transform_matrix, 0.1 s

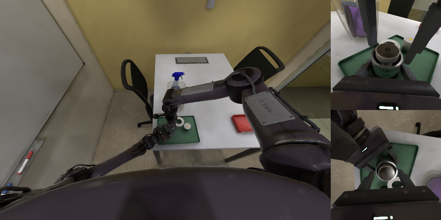R 465 -62 93, 0 -1 -100, 99 17 0, 69. L 468 -64 29, 58 -69 -42, -77 -64 0, 79. Base. Head -5 56. Camera 127 -5 784, 56 -5 -83, -8 -100 0
right matrix: -0.166 0.986 0.002 0.465 0.986 0.166 -0.005 -0.062 -0.006 0.001 -1.000 0.093; gripper: 0.069
left matrix: 0.269 -0.766 0.584 0.468 -0.326 -0.643 -0.693 -0.064 0.906 -0.004 -0.422 0.029; gripper: 0.079
base: 0.000 0.000 0.000
head: -0.081 0.971

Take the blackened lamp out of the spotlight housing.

right matrix: -0.165 0.986 0.001 0.466 0.986 0.165 0.003 -0.062 0.003 0.002 -1.000 0.087
left matrix: 0.271 -0.766 0.583 0.468 -0.325 -0.643 -0.694 -0.064 0.906 -0.002 -0.423 0.029; gripper: 0.065
head: -0.083 0.971
